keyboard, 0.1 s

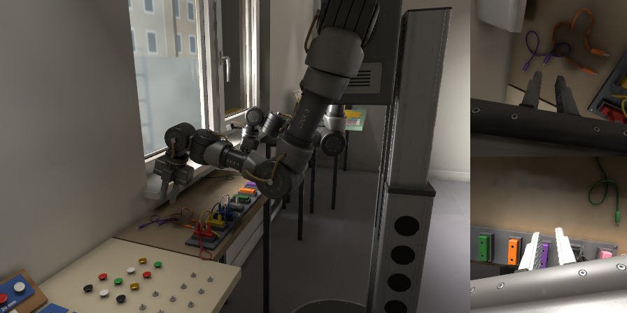R 11 390 1260, -30 95 4, 6 -2 100, 22. L -218 394 941, -28 95 13, 90 31 -30, 22. Base. Camera 1235, -1 27 96, 100 2 0

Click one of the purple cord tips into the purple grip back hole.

B 0 0 -0.2
